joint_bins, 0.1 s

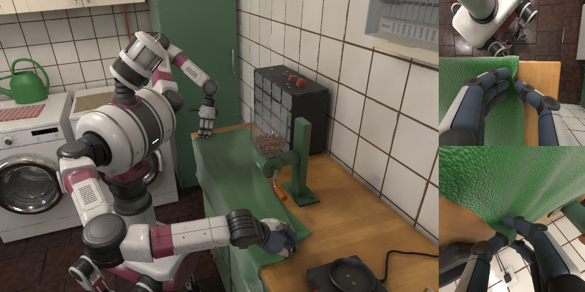R joints 92 36 98 75 -74 -47 -90, 739 -89 920, 33 65 -68, -57 71 41, 0, tips 0 -4 145, 23 -6 143, 0 13 149, -23 -5 143. L joints 60 146 97 142 -61 -62 -65, 134 436 906, -11 -31 -94, -66 74 -16, 9, tips 0 14 145, 23 -13 146, 0 -13 146, -23 -15 147. Torso joints 153. Camera 920 -774 1640, -43 76 -49, 88 47 -6

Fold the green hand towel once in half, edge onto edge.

128 128 128 128 128 128 128 0 128 128 128 128 128 128 128 128 128 128 128 128 128 128 128 127 128 127 128 51 128 129 128 128 126 128 128 126 128 128 127 128 128
